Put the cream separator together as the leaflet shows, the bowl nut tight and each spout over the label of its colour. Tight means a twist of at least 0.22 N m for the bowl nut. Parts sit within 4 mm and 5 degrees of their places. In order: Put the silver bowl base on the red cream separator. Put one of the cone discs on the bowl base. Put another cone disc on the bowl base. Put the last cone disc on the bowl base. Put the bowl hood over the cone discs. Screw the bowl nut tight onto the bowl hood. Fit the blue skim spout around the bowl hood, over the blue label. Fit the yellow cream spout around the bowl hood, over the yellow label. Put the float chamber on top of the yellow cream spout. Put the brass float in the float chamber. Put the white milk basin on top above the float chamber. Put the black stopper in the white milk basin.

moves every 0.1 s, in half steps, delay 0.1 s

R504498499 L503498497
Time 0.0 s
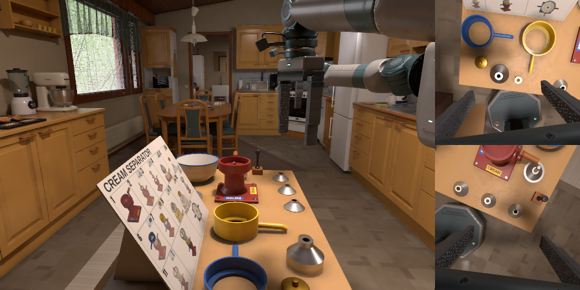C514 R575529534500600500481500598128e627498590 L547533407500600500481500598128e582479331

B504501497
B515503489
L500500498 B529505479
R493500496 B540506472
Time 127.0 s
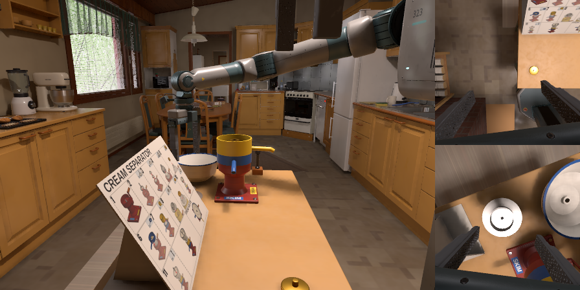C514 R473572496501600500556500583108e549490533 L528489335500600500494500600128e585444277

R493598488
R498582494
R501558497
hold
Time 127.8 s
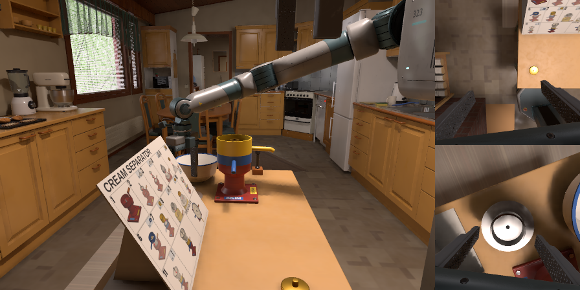C514 R471592493500600500555500583108e548500523 L528489336500600500494500600128e585444277

R503514501
R503532501
R503552501
R503562501
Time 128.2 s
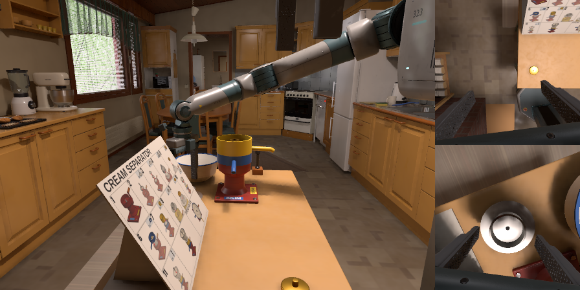C514 R471597494500600500556500583108e548502521 L528489336500600500494500600128e585444277

R503558501500500500500
R503548501
R503528501
hold
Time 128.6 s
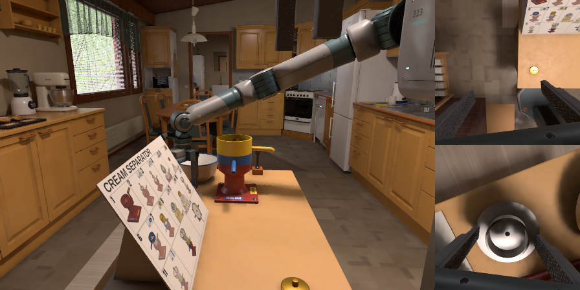C514 R471605493500600500556500583108e548506517 L528489335500600500494500600128e585444277

hold
hold
R504498500500500500460
R503498501500500500460
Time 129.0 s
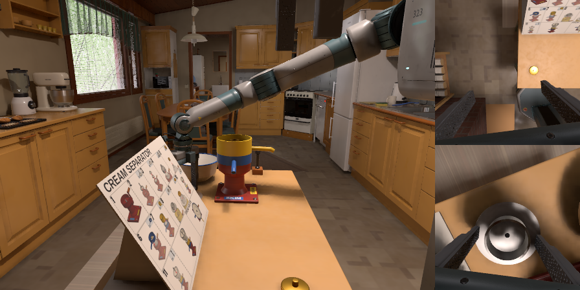C514 R471606494500600500556500583105e548507516 L528489336500600500494500600128e585444277

R503498501500500500460
R503498501500500500460
R503498501500500500490
R503498501500500500490
R503498501500500500490
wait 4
R504478500
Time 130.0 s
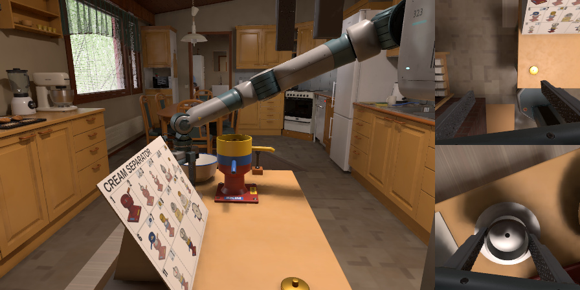C514 R471606494500600500555500583079e548507515 L528489335500600500494500600128e585444277

R504454500
R503416501
R503384503
R505362502
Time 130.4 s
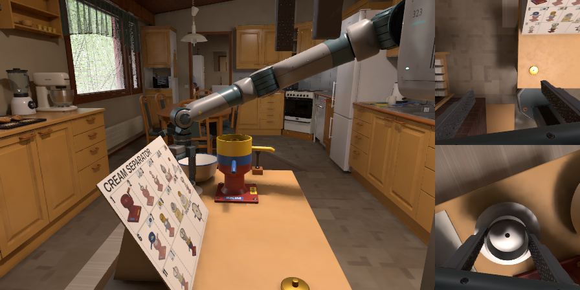C514 R471596494500600500556500583079e548502522 L527489336500600500494500600128e585444277

R509352505500498500500
R510350509500496500500
R514350514499494498500
R518350519499492498500
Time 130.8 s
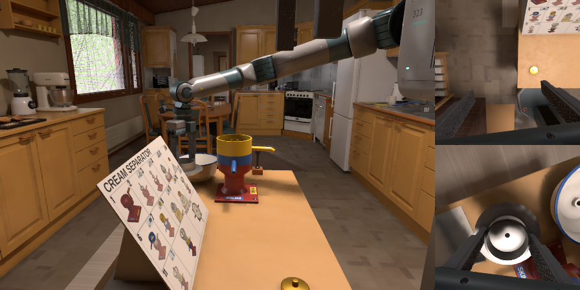C514 R472573495499600501554500584079e548490532 L528489336500600500494500600128e585444277

R525352525499490498500
R534358538499486498500
R546370551499480498500
R562396570499472498500
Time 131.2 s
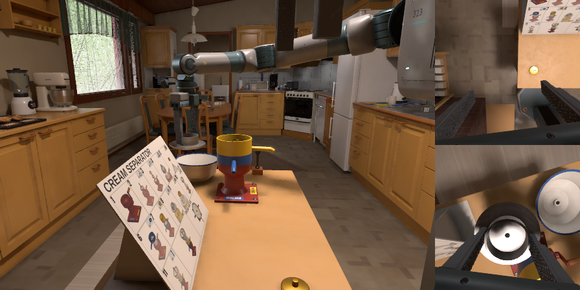C514 R476551500500600500548500588079e552479541 L528489336500600500494500600128e585444277

R579426580499464498500
R601456570499458498500
R620478547499452498500
R633490514499450498500
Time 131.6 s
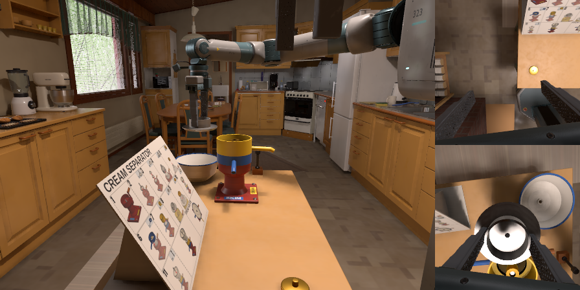C514 R488542510499600500532500595079e560475553 L528489336500600500494500600128e585444277

R640498490499450498500
R638508469499452498500
R629518462499458498500
R594532467499470498500
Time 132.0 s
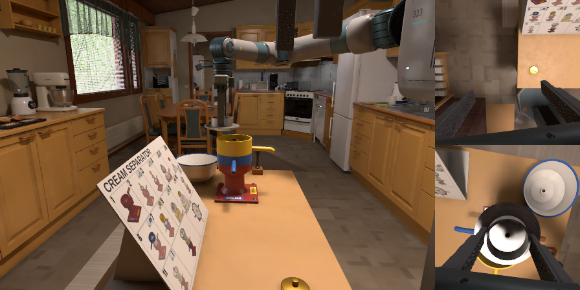C514 R511542508499600500502500600079e574475567 L528489336500600500494500600128e585445277

R557542480
R524534490499492498500
hold
R504506499
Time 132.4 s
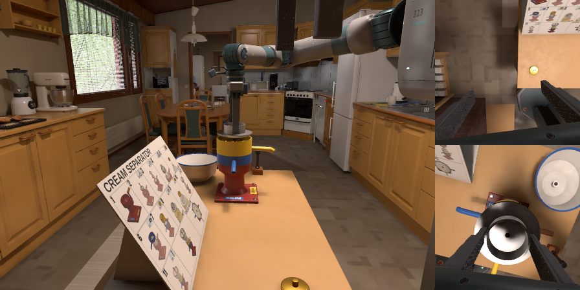C514 R518548506500600500495500600079e576477568 L527489336500600500494500600128e585445277

hold
hold
hold
hold
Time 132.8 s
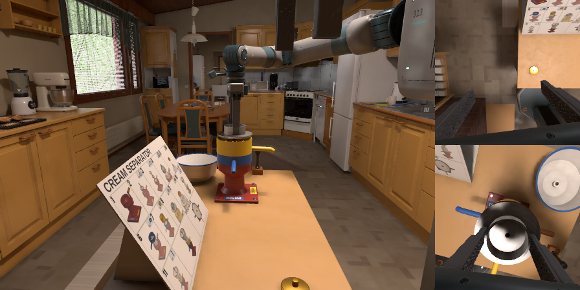C514 R518548506500600500495500600079e576478568 L528489336500600500494500600128e585444277

R502502499
R500506500
R500510500
R502512499
R502512499
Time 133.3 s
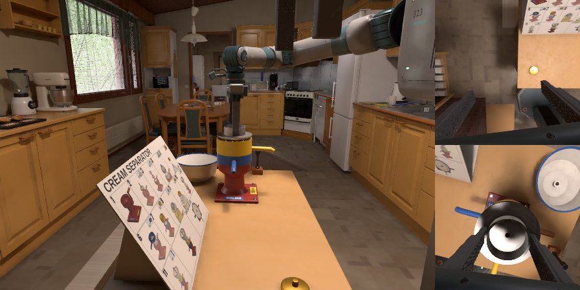C514 R518550506500600500495500600079e576478568 L528489336500600500494500600128e585445277

R502512499
R502508499
hold
hold
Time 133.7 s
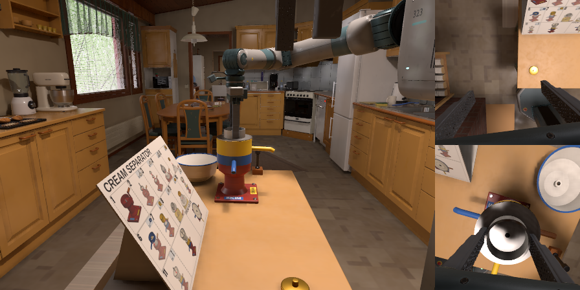C514 R518552506500600500495500600079e576479568 L528489336500600500494500600128e585445277

hold
hold
R503500501500500500517
hold
hold
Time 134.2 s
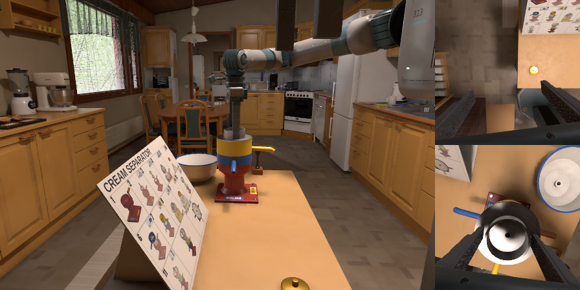C514 R518552506500600500495500600096e576479568 L528489336500600500494500600128e585445277

hold
R502486499
R502466499
R501436497
R502404495e492456501
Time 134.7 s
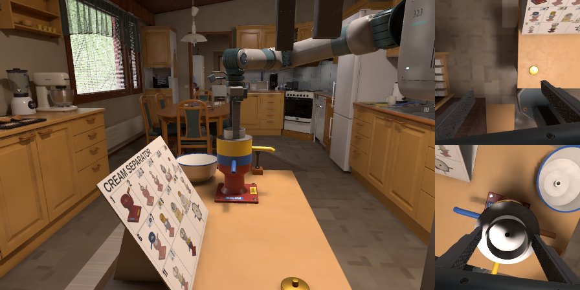C514 R518551506500600500495500600096e576479568 L528489336500600500494500600128e585445277

R509396473e479454491
R514408438e458466471
R522446403e444488456
R525492378
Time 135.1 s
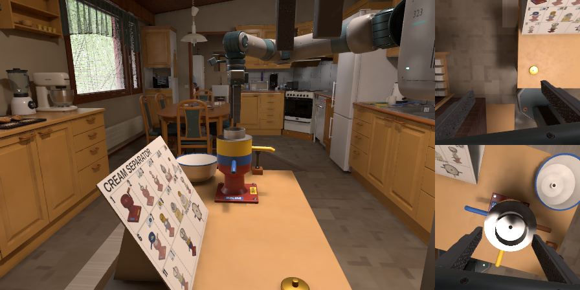C514 R518536502500600500495500600096e574472567 L528489336500600500494500600128e585445277

R527530369
R530552363
R530560363
R532562363
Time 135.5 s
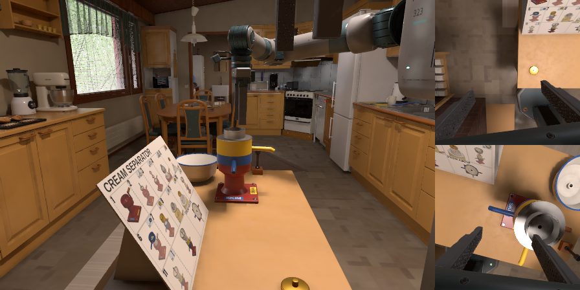C514 R523539480500600501495499600096e560477553 L527489336500600500494500600128e585444277

R530562365498500501460
R530562365498500501460
R530562365498500501460e441546390
R530562363498500501474
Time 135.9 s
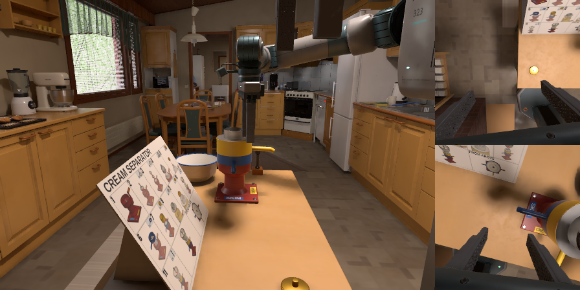C514 R527549458500600500495500600050e550485537 L528489336500600500494500600128e585444277

R528562364
R528562364
R530562365
R530562365
